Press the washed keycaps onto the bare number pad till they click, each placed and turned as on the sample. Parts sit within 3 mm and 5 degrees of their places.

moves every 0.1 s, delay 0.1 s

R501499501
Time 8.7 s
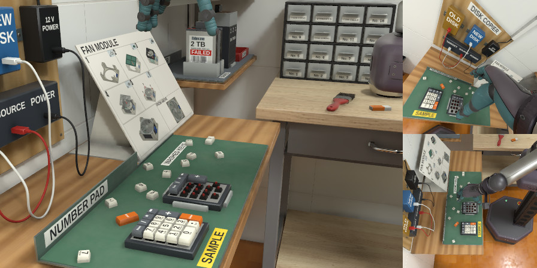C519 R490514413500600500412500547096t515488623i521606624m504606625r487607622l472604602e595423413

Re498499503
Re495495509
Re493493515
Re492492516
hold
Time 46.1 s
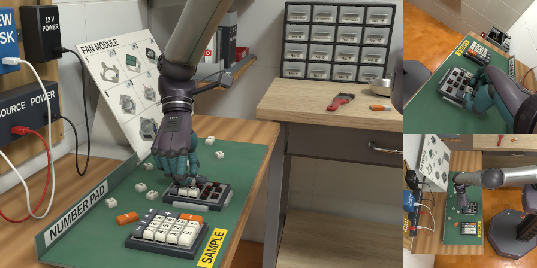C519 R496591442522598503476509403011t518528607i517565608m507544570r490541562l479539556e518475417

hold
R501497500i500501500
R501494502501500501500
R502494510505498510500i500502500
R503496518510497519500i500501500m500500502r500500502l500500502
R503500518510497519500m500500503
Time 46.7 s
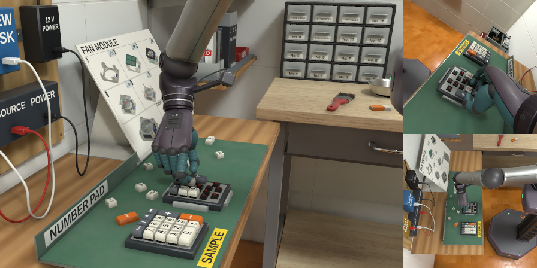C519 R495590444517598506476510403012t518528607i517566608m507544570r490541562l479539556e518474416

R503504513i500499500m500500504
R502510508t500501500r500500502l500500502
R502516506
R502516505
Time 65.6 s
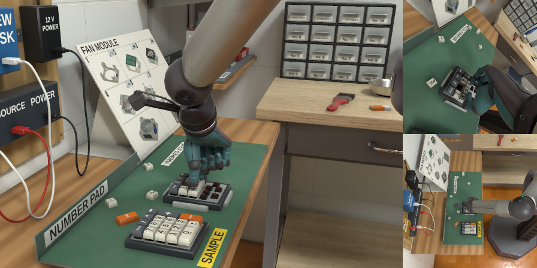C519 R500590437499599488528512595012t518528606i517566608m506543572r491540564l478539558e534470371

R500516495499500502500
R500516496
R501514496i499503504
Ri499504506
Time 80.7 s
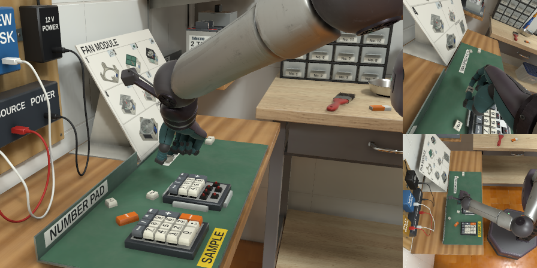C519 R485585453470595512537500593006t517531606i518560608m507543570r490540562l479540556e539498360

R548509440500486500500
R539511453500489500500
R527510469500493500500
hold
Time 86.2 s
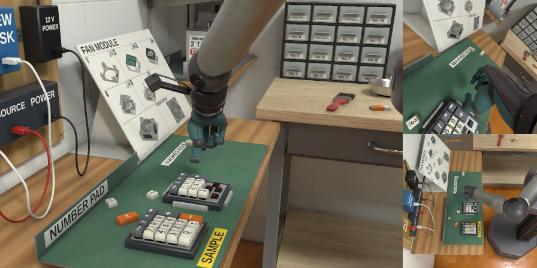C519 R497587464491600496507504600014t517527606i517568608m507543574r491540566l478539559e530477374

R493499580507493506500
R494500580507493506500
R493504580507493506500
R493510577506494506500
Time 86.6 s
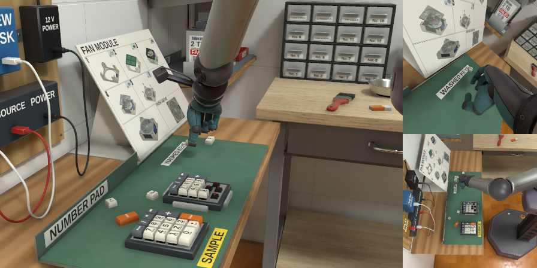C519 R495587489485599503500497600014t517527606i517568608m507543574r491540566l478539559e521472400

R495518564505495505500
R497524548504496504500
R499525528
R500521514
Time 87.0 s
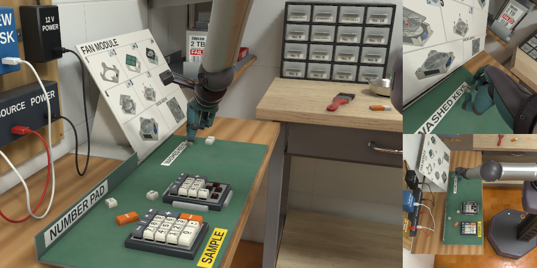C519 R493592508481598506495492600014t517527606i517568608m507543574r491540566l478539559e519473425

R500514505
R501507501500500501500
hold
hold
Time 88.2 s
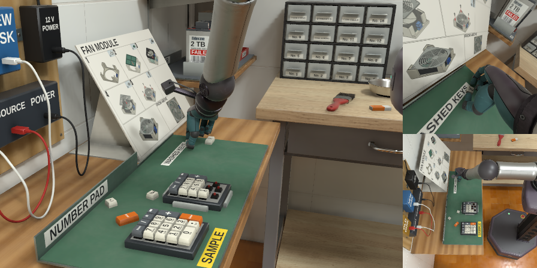C519 R492597512479597507494491599011t517528606i517565608m507543574r491540566l478539559e518478431

Ri500495500
Rt500502500i500495500
Rt500498500i501495500
Rt500499500i500499500
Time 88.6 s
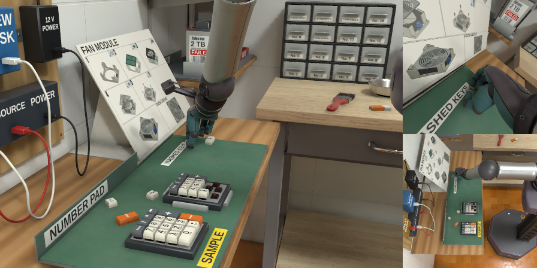C519 R492597512479597507494491599006t517531607i518560608m507543574r491540566l478539559e518478431

Rt500501499i500499499m500500499r500500499l501500499
R501498500t500501499m500500498r499500498l501500498
R501495500t500502499i500498499m500500497r499500497
R501486497500497500500l500500498
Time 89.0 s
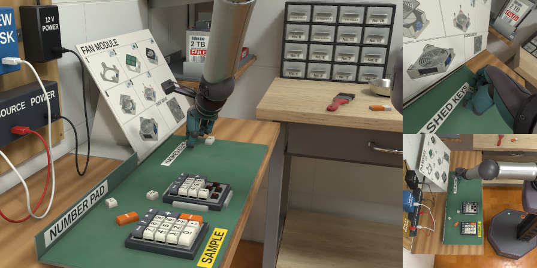C519 R492597512479598507494491599006t517531606i518560608m507543573r490540564l479539558e518478431

R503474492500491500500m500500498
R505467483500481500500r500501499
R507468471500468500500
R507475461500458500500
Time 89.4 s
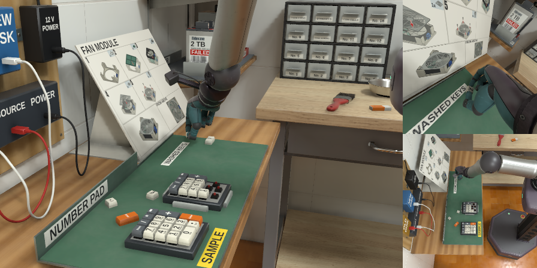C519 R493590508479598505482491598006t517531606i518560608m507543570r490541562l479539557e521469435

R506483454499451501500
R505490451499448501500e543474561
R506495450499447502500e540485555
R506498450499447501500e535493547
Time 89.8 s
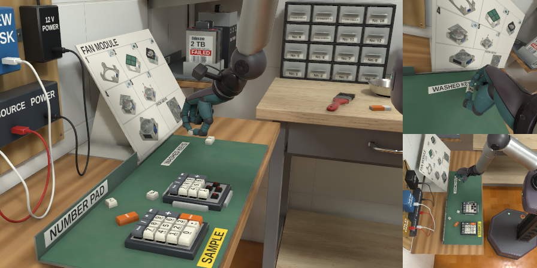C519 R495585495480598495437491577006t517531606i518560608m507543570r490541562l479539556e534454454

R507499449498447501500e532497542
R508499450498447500500e526500534
R509500450499447500500
R509500451499447500500
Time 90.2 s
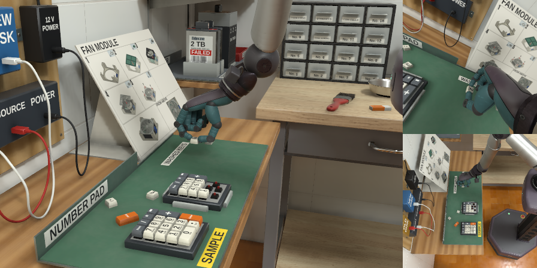C519 R497585478486598483405491530006t517531606i518560608m507543570r490541562l479539556e544452466

R508501451499447500500
R508501450499447500500
R508501450499448500500
R509501450500448499500
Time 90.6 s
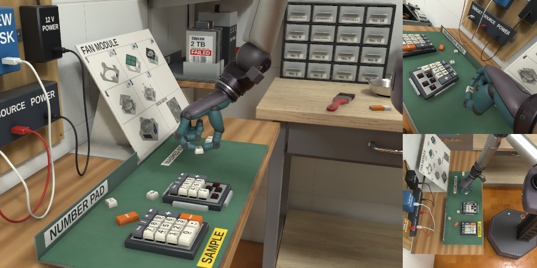C519 R499584462496597478404491474006t517531606i518560608m507543570r490541562l479539556e546453470

R509501449500448499500
R508503450500448499500
R508506450500448499500
R507509456500454499500
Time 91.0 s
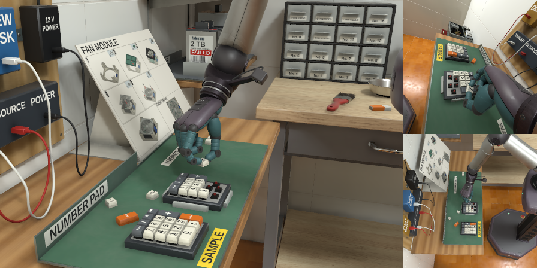C519 R501585448508598479428491431006t517531606i518560608m507543570r490541562l479539556e538455462

R506511464500463500500
R505510476500475500500
hold
hold
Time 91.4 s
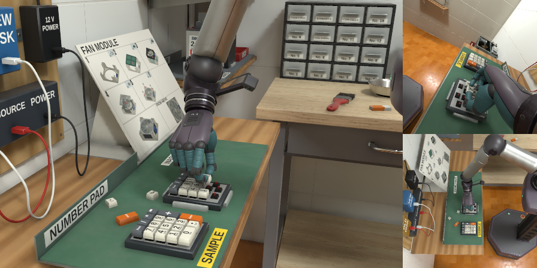C519 R503588436516598485467492406006t517531606i518560608m507543570r490541562l479539556e530460452

hold
R501500500
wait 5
R501502500500501500500
R501504500500502500500
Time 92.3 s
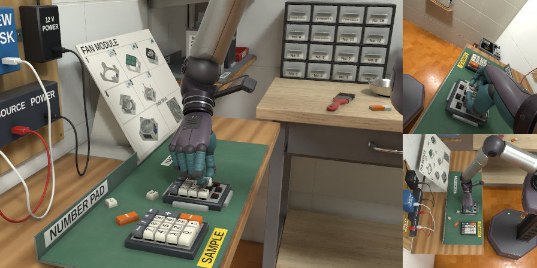C519 R503589435517598486469491405006t517531606i518560608m507543570r490541562l479539556e529461451

R501506500
R502506500t500501500
R502505500t500501500i500499500
Rt500499500i500501500
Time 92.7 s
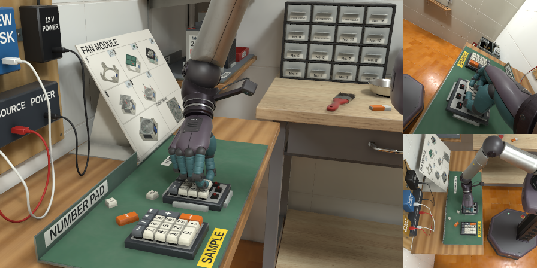C519 R503590435517598486468492406006t517531606i518560608m507543570r490541562l479539556e529462451

Rt500496501i500504500
Rt500495501
Rt500497499
Rt500500499i499502500
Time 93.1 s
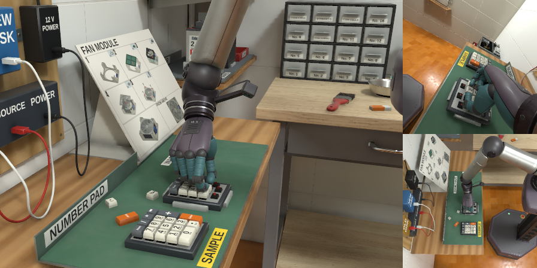C519 R503591435517598485468492406010t517528607i518562608m507543570r490541562l479539556e529463452

Ri499502500
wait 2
R501496500
R501493502502500501500
R502492509515500507500i500502501m500500501r500500501l500500501
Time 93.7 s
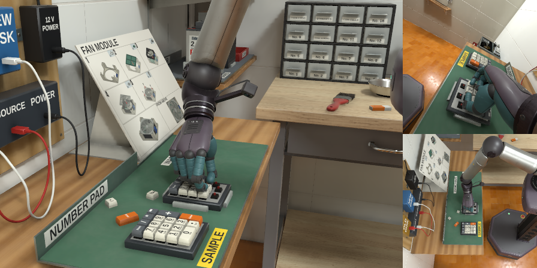C519 R503591435517598486468492406011t517528606i517565608m507543570r490541562l479539556e529463452

R503495516528500513500i500501500m500500502r500500502l500500502
R504499516527500512500m500500503
R504503511518499508500r500500502
R503510508m499500502l501500501
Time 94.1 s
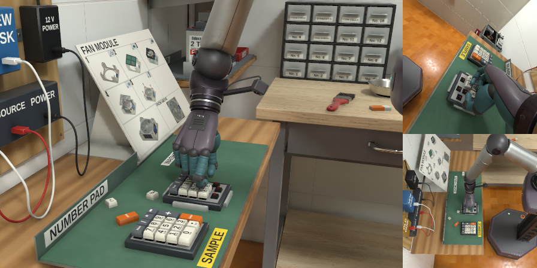C519 R503590440506599509468510406012t517528606i518566608m507543572r490541564l478539558e531454447

R502516506r500500502
R503516506r500499501
hold
Ri499501505
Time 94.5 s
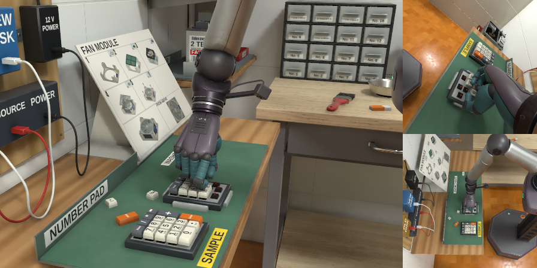C519 R503591440504599511468512406011t517528606i518565604m506543574r490540566l479539559e531454447

Ri499501506
Ri499501507
Ri499501508
R503510506i498502508
R503502505i498502508e500499498
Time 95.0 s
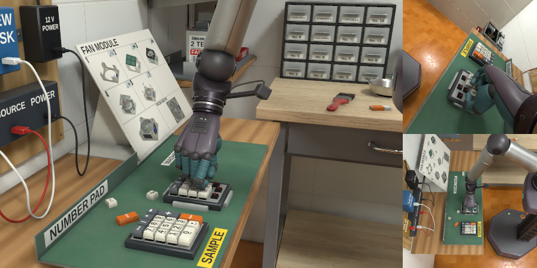C519 R503591440503599510468511406011t517528606i518564605m506543574r490540566l479539559e532454448

R500493503503501498500i498503508e503492494
R490489501502503497500i498503507
R475489498499507494500
R451491494494512491500
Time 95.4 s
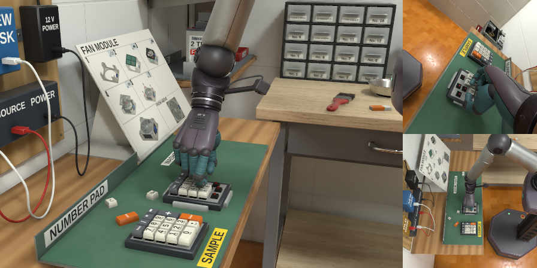C519 R502589441505599512467513407012t517528606i517567612m506543574r490540566l479539559e532452446

R434494492491516488500i500499497
R434505492491516488500i501498495
R447517493492513490500
R469527496495508494500l500500501
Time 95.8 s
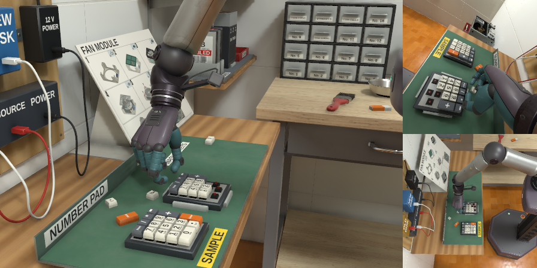C519 R485588438517599503455510411012t517528606i517566610m506543574r490540566l479539559e526460440

R485530499i500500499
R496522500
R500513500
hold
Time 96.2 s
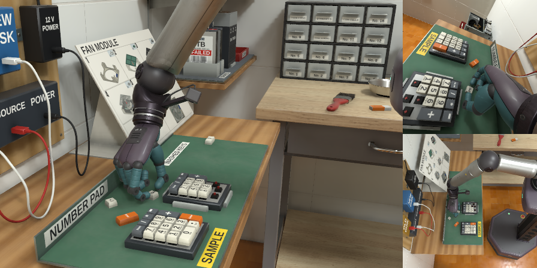C519 R477596437523597497450509414011t517528606i517566608m506543574r490540566l479539560e521472440

hold
hold
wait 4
Rt500505500i500495500
hold
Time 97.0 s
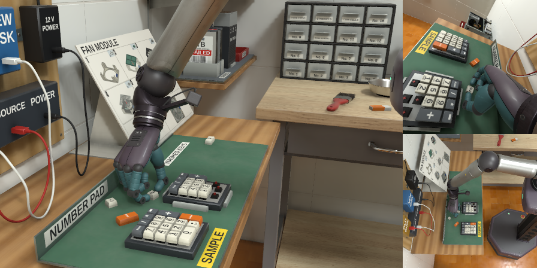C519 R477598437522597497450509414011t517528606i517566608m506543574r490540566l479539560e521473440

Ri501495500
Ri501495500
Rt500499500i500499500
Rt500499499i500498499m500500499r500500499l500500499
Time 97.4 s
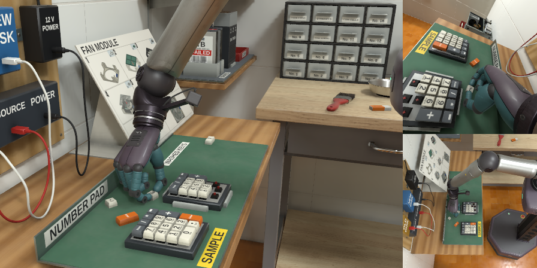C519 R477597437522597497450509414005t517532607i518561608m506543574r490540566l479539560e521473440

R501498500m500500498r500501498l500500498
R501495500t500502499i500497499m500500497l500500497
R503486501500497500500r500501498e503490501
R506473501500492500500r500500498
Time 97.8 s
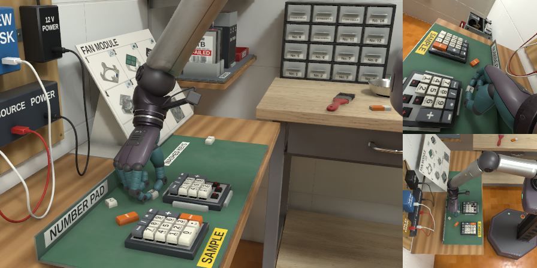C519 R477597437522597497450509414006t517531606i518560608m506543571r490541564l478539558e521473440

R511466501500481500500m500500499
R517467501500469500500l501500499
R522475501500459500500
R525485502500453499500
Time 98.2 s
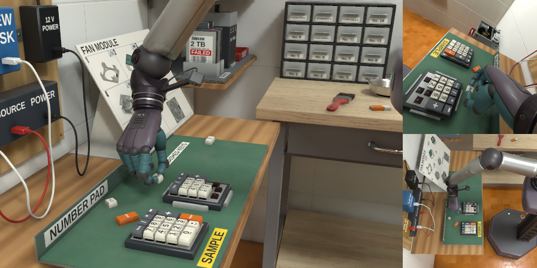C519 R481587437522598502470509405005t517532606i518561609m506543570r490541562l479539556e523467438

R527492502500451499500
R528497503500450499500e493507474
R528499502500449499500e492508461
R528499502500449499500e493508448
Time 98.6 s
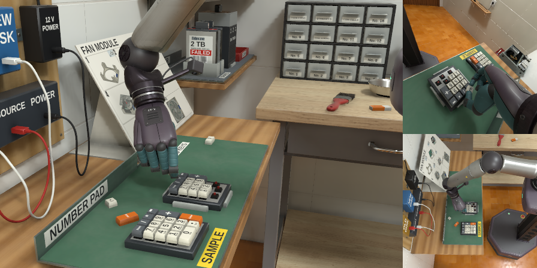C519 R489585438518598513522509403005t517532606i518561609m506543570r490541562l479539556e522467433

R528499502500449499500e495509438
R528499503500449499500e499509432
R528501503500450500500e503511429
R527505503500450500500e507514428
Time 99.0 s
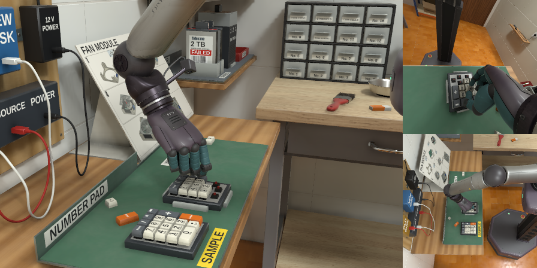C519 R497585439509597521571509430005t517532606i518561609m506543570r490541562l479539556e520469415

R525508503500455500500e510516433
R520510503500464499500e509517448
R514509502500476499500e507513466
R508506502500487500500
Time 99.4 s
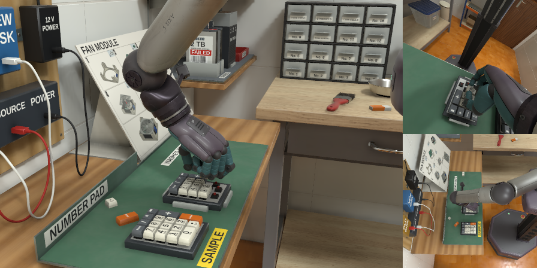C519 R504588440498597522595509469005t517532606i518561609m506543570r490541562l479539556e522473394

hold
R502500501500498500500
hold
hold
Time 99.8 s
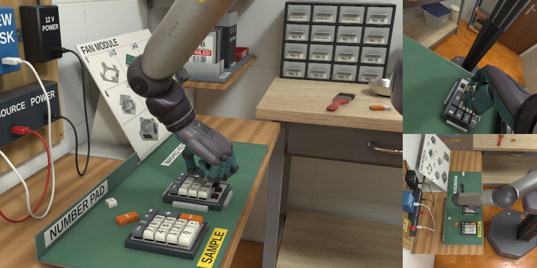C519 R505589440497597522597509477005t517532606i518561609m506543570r490541562l479539556e523474390

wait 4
R501502500500501500500
R501505500
R501506500500502500500
R501506501t501500500
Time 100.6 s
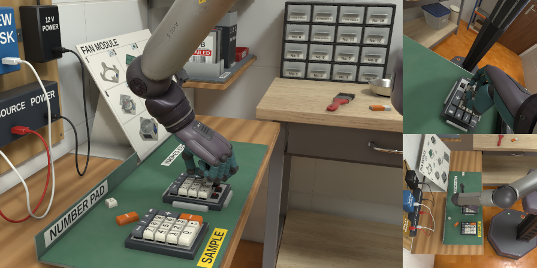C519 R504589440497597522597508476005t517532606i518561609m506543570r490541562l479539556e523475390

R501504501t501500500i500499500
Rt500499500i500501500
Rt499497500i499504500
Rt499495501i499505499
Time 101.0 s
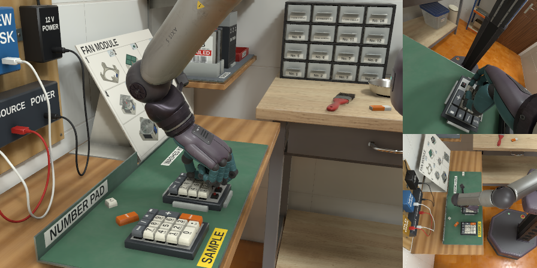C519 R504591440498597522596508475005t518532607i518561609m506543570r490541562l479539556e523476391

Rt499496500
Ri500502500
Rt500498500
Rt500501500i500501500m500500501r500500501l500500501
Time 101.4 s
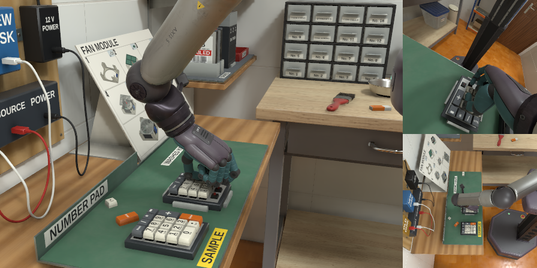C519 R504591440497597522596508475012t517527607i517566608m506543570r490541562l479539556e523476391

Rm500500502r500500502l500500502
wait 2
R502499500500496501500
R502499500500492500500t500505500i500495500m500500503r500500502l500500502e503503490
R502499500500492500500
Ri501494500
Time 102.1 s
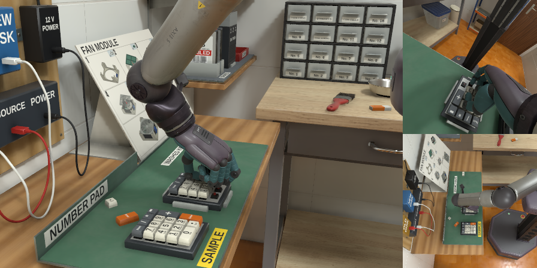C519 R504591440496597522597508478011t517529607i517566608m506543572r490541565l479539558e523476390

Ri501494500
Ri501494500m500501500
Rt500496500i500494500
Rt501499499i500498498m500500499r500500499l500500499
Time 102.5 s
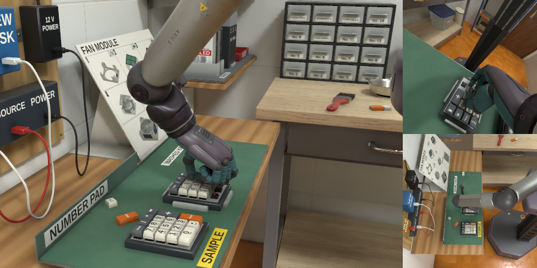C519 R505591440496597522598508482004t517532607i518560609m506543574r490541566l478539560e524477388

Rm500500498r500500498l501500498
Rm500500497r500500497l501500497
R501500501500503501500t500502500i500497499
R501499501500506501500m500500498r500500498
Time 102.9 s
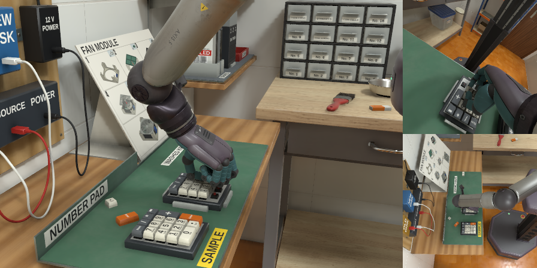C519 R505591440496597522598508482005t518531606i518559608m506543573r490541565l479539559e524477388

R501499501500506500500t500501500i500499500m500500499r499500500
Rt500498499i500504499m500500502r500500502l500500502
R501500500500502500500t499497499i499506499
Ri499506499r500500502
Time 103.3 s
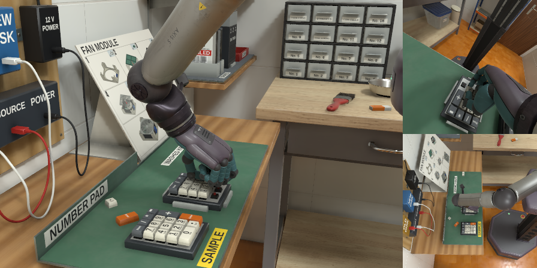C519 R505591440497597522597509478004t518532607i518559609m506544571r490540563l479539557e523477389

Rm500500502r500500502l500500501
Rr500500501l500500501
hold
hold
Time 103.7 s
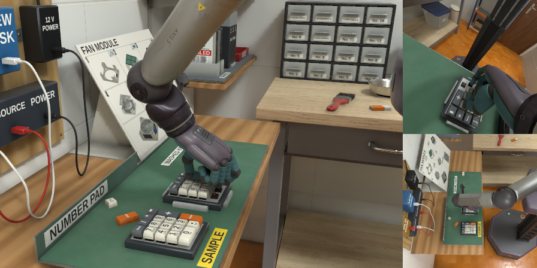C519 R505591440497597522597509476011t517529606i517566607m506543574r490540566l479539560e523477389

R501495501
R500492501498500501500
R492492501489499506500
R484495502481498510500
R484500502482498510500
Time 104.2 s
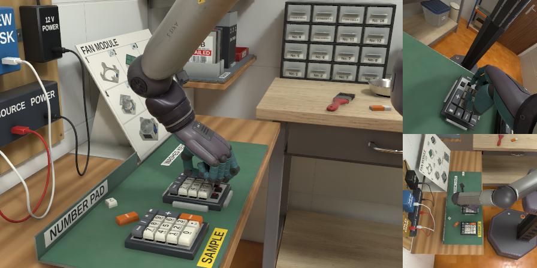C519 R504590440495598520597509476011t517529606i517566607m506543574r490540566l479539560e523475390

R489504502488498507500
R494511501
R496516500498499501500
R497515501i500501502
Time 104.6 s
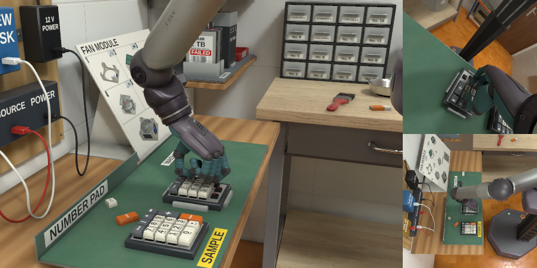C519 R499591440487599504596514477010t517529606i518564605m506543574r490540566l479539560e521472399

R498513501
Ri498506507
Ri498506508
Ri498507509
Ri498508510
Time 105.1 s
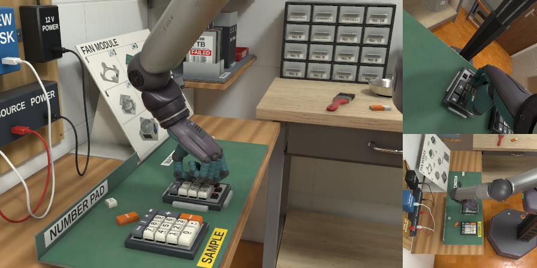C519 R499592440488599503596512477009t517529606i519562603m506543574r490540566l479539560e521474400

R499509501t500498501i497511510
R501500501i497513510
R503491501500501502500i497514510
R505486505500506501500i497515509
